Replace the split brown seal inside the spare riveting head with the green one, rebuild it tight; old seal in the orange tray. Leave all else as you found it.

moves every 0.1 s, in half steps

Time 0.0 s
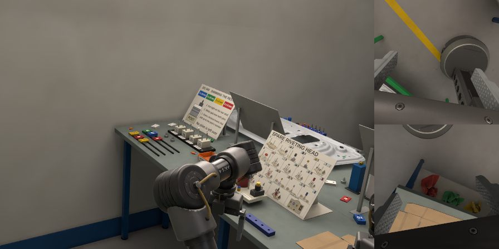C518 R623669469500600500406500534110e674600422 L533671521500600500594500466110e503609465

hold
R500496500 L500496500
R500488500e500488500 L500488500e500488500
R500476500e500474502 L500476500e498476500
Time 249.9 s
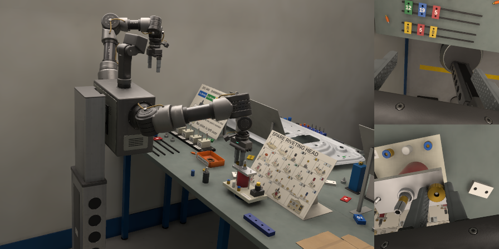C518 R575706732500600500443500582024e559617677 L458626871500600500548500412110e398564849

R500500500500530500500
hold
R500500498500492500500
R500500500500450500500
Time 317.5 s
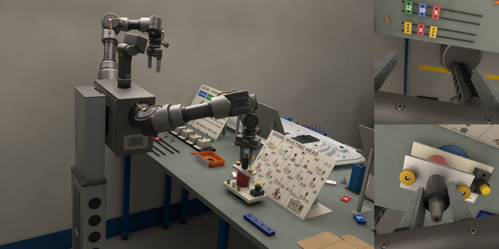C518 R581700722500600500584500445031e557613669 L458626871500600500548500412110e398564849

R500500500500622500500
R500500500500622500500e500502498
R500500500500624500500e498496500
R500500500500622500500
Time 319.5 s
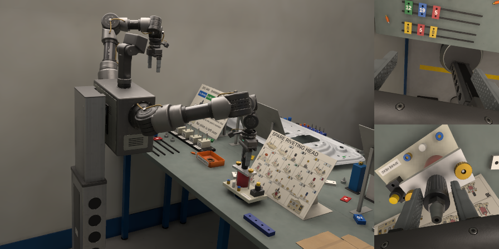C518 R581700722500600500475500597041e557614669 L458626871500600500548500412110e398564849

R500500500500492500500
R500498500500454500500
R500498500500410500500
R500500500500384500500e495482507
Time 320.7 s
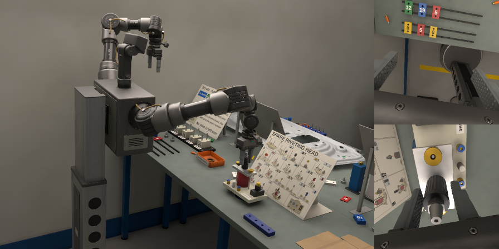C518 R581700722500600500430500429041e555608670 L458626871500600500548500412110e398564849

R500498500500380500500
R500500500500382500500
R500500500500380498500e500500500
R500500500500380498500
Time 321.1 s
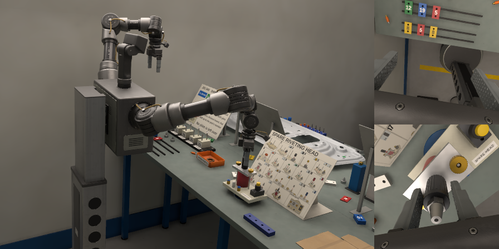C518 R581700722500600500507500400041e556608670 L458626871500600500548500412110e398564849

R500500500500382500500e500502500
R500500500500380500500e500502500
R500500500500380500500
R500498500500380500500e502502500
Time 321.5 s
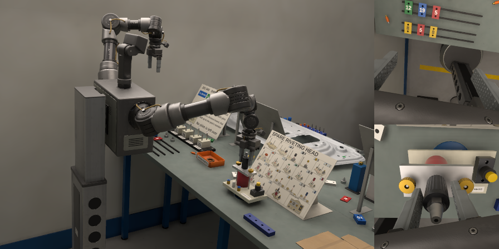C518 R581700722500600500579500439041e556608670 L458626871500600500548500412110e398564849

R498498500500380500500
R500500500500382500500
R500500500500382500500e500502500
R500500500500382500500
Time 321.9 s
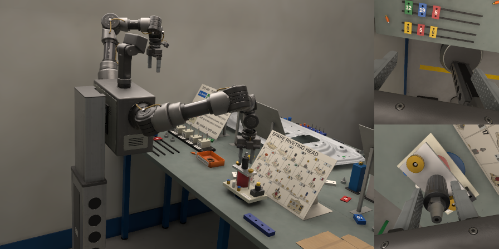C518 R581700722500600500598500519041e556608670 L458626871500600500548500412110e398564849

R500500498500382500500
R500500498500380500500e502504500
R500498500500390500483
R500500500500428500500
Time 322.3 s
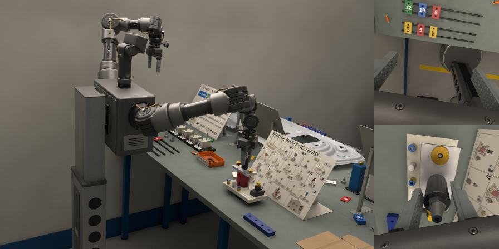C518 R581700722500600500556500583033e556609670 L458626871500600500548500412110e398564849

R500500500500470500500
R498500500500494500500
hold
hold
R498500500500548500504
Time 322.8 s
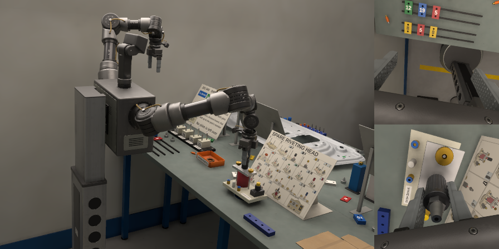C518 R581700722500600500550500586032e556608670 L458626871500600500548500412110e398564849

R498500500500594500500
R498500500500618500500
R498500500500620500500
R500500500500620500500
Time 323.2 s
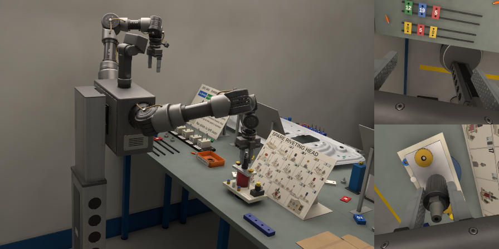C518 R581700722500600500592500540032e557612669 L458626871500600500548500412110e398564849

R500500500500620500500e504512498
R500500500500620500500e498496502
R500500500500618500500
R500500500500620500500e502506500
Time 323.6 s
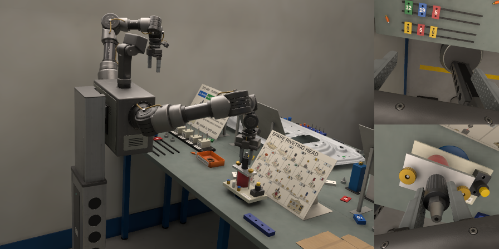C518 R581700722500600500586500449032e557613669 L458626871500600500548500412110e398564849

R500500500500620500500e500498500
R500500500500620500500e498494502
R500500500500620500500
R500500500500620500500e500500500
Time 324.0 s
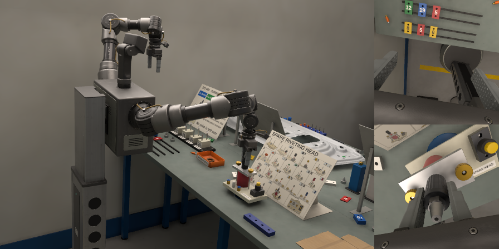C518 R581700722500600500519500402032e557613669 L458626871500600500548500412110e398564849

R500500500500620500500e498494502
R500500500500618500500
R500500500500620500500e500500500
R500500500500620500500e500498500
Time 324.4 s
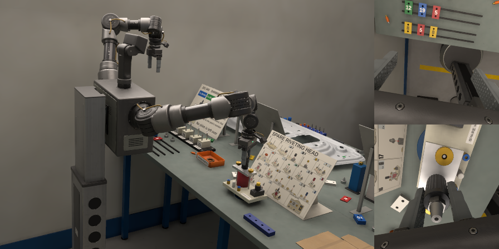C518 R581700722500600500439500421032e557613669 L458626871500600500548500412110e398564849

R500500498500620500500
R500500498500620500500e500502498
R500500498500620500500e498492502
R500500498500620500500
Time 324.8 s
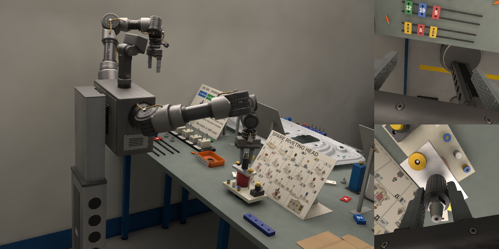C518 R581700722500600500400500494032e557613669 L458626871500600500548500412110e398564849

R500500498500620500500e502506500
R500500498500620500500e498496502
R500500498500620500500
R500500498500620500500e502506498
